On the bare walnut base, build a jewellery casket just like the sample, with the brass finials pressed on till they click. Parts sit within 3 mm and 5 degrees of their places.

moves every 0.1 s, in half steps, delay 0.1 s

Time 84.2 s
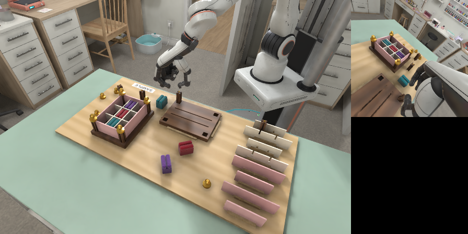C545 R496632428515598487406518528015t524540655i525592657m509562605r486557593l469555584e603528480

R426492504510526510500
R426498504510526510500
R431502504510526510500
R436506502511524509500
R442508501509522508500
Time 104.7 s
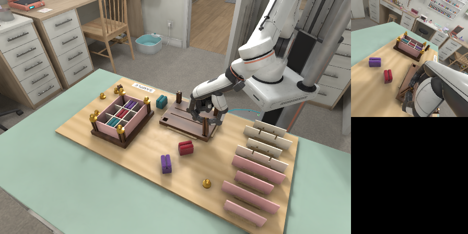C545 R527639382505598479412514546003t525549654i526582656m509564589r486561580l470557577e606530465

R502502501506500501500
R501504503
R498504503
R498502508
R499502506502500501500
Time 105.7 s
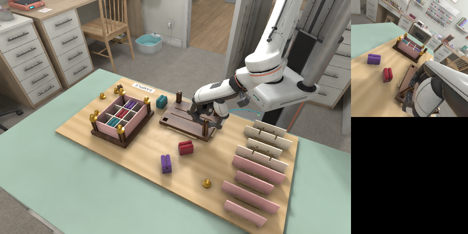C545 R528642381499600497412501547003t525549654i526582656m509564589r486561580l470557577e603535455

R504508498508500502500
R503504499504500500500
hold
hold
hold
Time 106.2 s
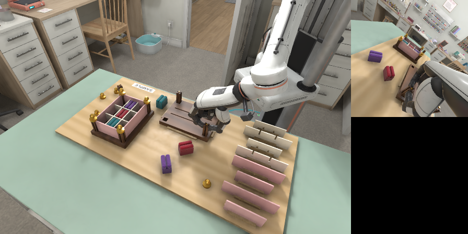C545 R528644381497600503412496547004t524548654i525582657m509564589r486561580l469557578e603537452

hold
Rt500505498i501494498l500499501
Rt499500500i500499500l500500501
Rt500499500i500501500l500501500
Rt500498500i500502500l501501500
Rt501498500i500502500
Rt501497500i500503500
Rt500493500i499509499m500498506r500497504l500499502
Rt499495500i499507499m500497510r500498504
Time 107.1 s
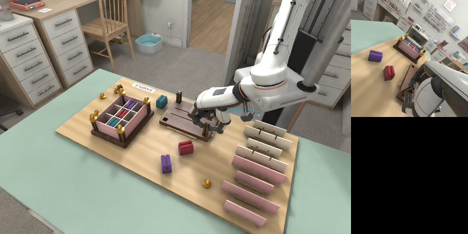C545 R528644381498600503412496547009t525545654i525586657m509564589r486561579l469557578e603537452

Ri499505500m500497511r500497509l500500502
Rm500500509r500500506l501500502
Rm500501506r500499504l501500502
Rr500500503l501500502
Rr500500503l500500502
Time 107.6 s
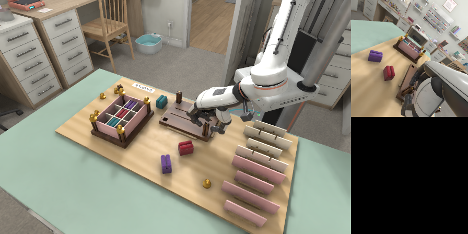C545 R528644381498600503412496547015t524541654i524593657m509562604r486558588l469556581e603537452

Rm500500501r500500503l500500502
Rr500500503
Rl501499501
Rr500499502l501499501
R499488502l501499501
R501470503
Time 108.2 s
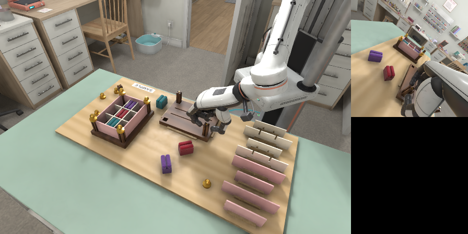C545 R528644381498600503412496547015t524541654i524593657m509562605r486558593l470556584e603536452

R493454508500498500500
R482446515500492500500
R459450527498484499500
R437462542498476499500
R420474555498472499500
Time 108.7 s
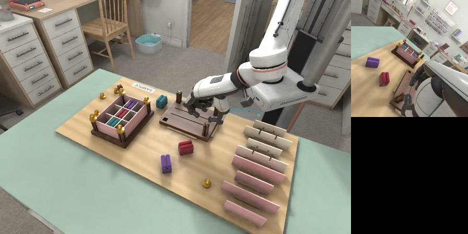C545 R522632385498600503408497539015t524541654i524593657m509562605r486557594l470555585e603532461

R416482558498470499500
R413486558499468502500
R414488557499468502500
R414492557499468502500
R414494557497468501500
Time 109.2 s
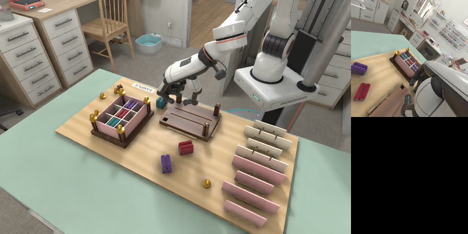C545 R499628400499600502401499510015t524541654i524593657m509562605r486557594l470555585e601530470

R413496558496468502500
R412496560496468502500
R416498558499470502500
R418500554499470502500
R419502553496470502500
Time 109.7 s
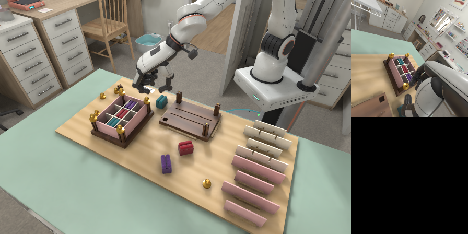C545 R476628415500600501402500480015t524541654i524593657m509562605r486557594l470555585e591532475

R418504554496472502500
R421506554497472501500
R422508552497472501500
R421510554499472502500
R428514549499474502500
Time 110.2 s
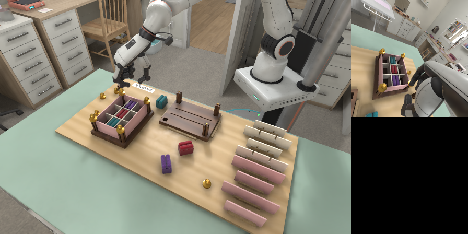C545 R454630429500600501411501454015t524541654i524593657m509562605r486557594l470555585e575540478

R439516538497476501500
R451518532497482501500
R462520526497486501500
R477520517497492501500
R488516509499496502500
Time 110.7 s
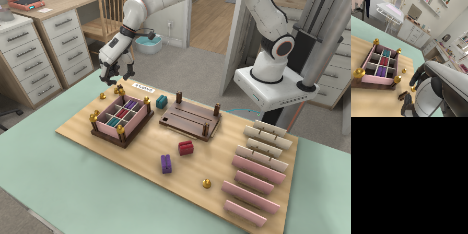C545 R440635438501600500422501438015t524541654i524593657m509562605r486557594l470555585e561549480

R495508504
hold
hold
hold
hold
hold
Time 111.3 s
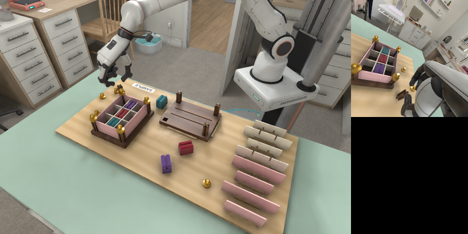C545 R439637439500600500422500437015t524541654i524593657m509562605r486557594l470555585e561550481

hold
R503498499
hold
R504498500
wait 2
R502500501
R501506503500504500500
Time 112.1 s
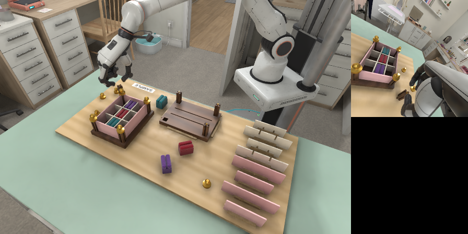C545 R439637439500600500422500437015t524541654i524593657m509562605r486557594l470555585e561550480

R502516504500508500500
R502526504500510500500
R502532504500510500500
R501530503
R502520501
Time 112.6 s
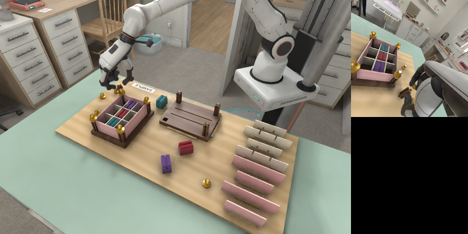C545 R439643439501600500418500443015t524541654i524593657m509562605r486557594l470555585e561550480

R502508501
hold
R502498501
hold
Rt500503501i500497500
Rt500505501i500495500
hold
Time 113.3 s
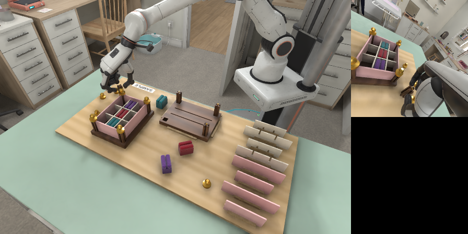C545 R439645439500600500418500443013t524542655i524591657m509562605r486557594l470555585e561550480

Rt500503500i501495500
Ri501495500
Rt500502500i501495500
Rt500503500i500495500
Rt500504500i500495500
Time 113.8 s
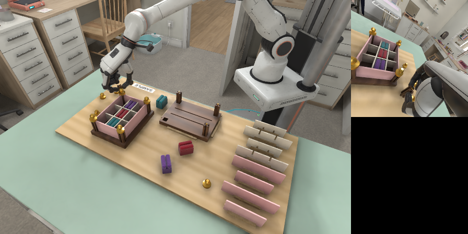C545 R439645439500600500418500443005t524546655i526584657m509562605r486557594l470555585e561550480

Rt500501499i500498499
Rt501505497i501494496m500500497r500500497l500501497
Rt501509495i502491494m500499495r500500496l501500496
Rt502510495i502490494r500500496l501501496
Rt501511496i502489495m500500495r500500496l501501496
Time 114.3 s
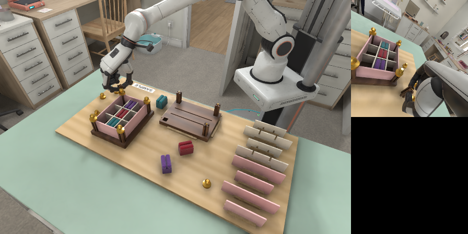C545 R439645439500600500418500443002t524548654i526582656m509561601r486557590l470556582e561550480

Rm500500495r500500496l501501496
Rr500500496
Rm500500496r499501496l500501497
Rm500500496r499501496l500501497
R502494501
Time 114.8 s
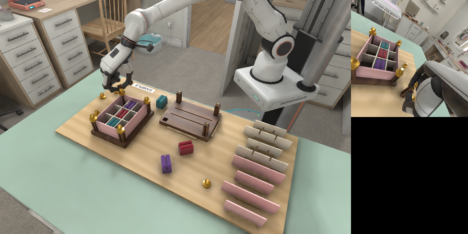C545 R439645439500600500418500443002t524548654i526582657m510561595r486558584l470557576e561550480

R503480499m500501496r500501497l500501497
R504462498
R512446491500496500500
R523438483499494497500m500502499r500502498l500501499
R538432471499490495500
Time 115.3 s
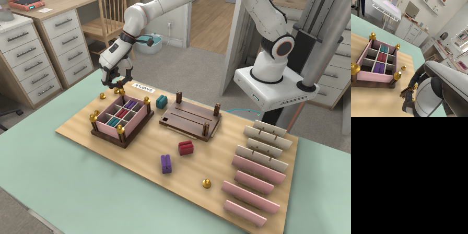C545 R441637438500600500419500442002t524548654i526582657m510563590r486558581l469559573e564547480

R551432460500486493500
R560438452501482491500
R565446447499482490500
R569456445499480490500
R572464443500480488500
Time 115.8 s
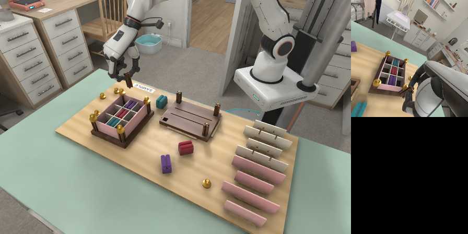C545 R455621426506600500428504431003t524548654i526582657m510564589r486560580l469560572e572541478

R576476440500480488500
R577486438500478488500
R577502438500478488500
R575516437500480488500
R569536445502482489500
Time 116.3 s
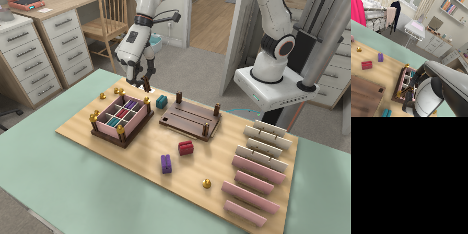C545 R475617409515599502443510418003t524548654i526582657m510564589r486560580l469560572e577539473

R558552455501484491500
R539560469500488493500
R527562481499492495500
R515556490
R509546496
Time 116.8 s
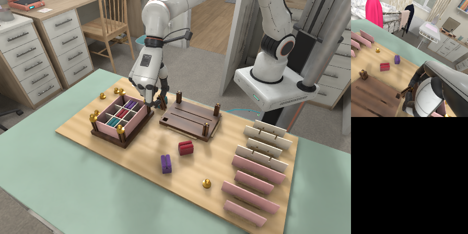C545 R487633399520598505454514413003t524548654i526582657m510564589r486560580l469560572e576541470

R504538500500500500500
R502526501
R502512501
hold
hold
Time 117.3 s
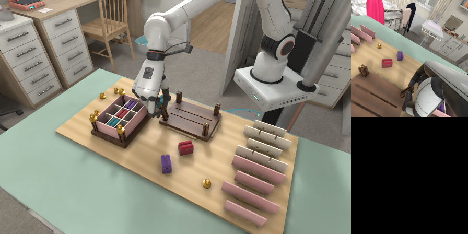C545 R488640399521598505454514413003t524548654i526582657m510564589r486560580l469560572e575542469

hold
hold
R501498503
hold
hold
R501496503
hold
hold
Rt501510496r499501499l501499503
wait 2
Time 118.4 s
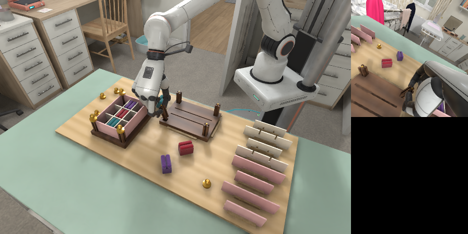C545 R488639399520598505454514413003t524548654i526582657m510564589r486560579l469559573e575541469

Rl501500503
hold
Rl502499503
hold
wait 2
R501502503499502502500
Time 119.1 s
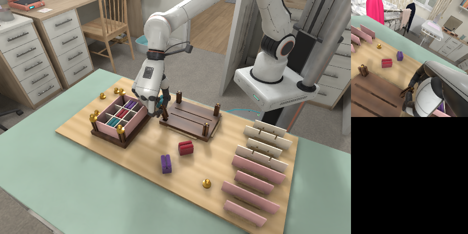C545 R488639399520598505454514413003t524548654i526582657m510564589r485561579l470558577e575541469

R502504504497502505500
R503504502
R500504500
R496504500
R497502501499500502500
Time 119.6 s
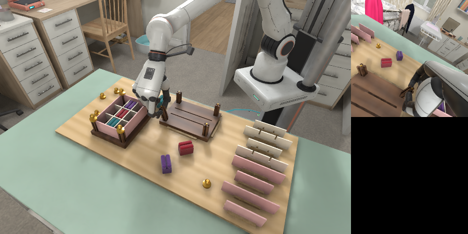C545 R487641399518598504453512413003t524548654i526582657m510564589r485561579l470558577e575541469

R505502503495500513500
R515504506490500525500
R518506508492502526500
R515508506494502522500
R511508504496500514500
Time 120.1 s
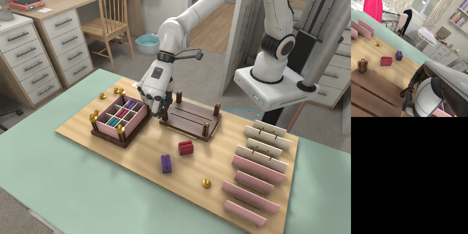C545 R489643399501600498451499413003t524548654i526582657m510564589r485561579l470558577e584535473

R507508504498500508500
R502504504498500503500
R502500504
hold
hold
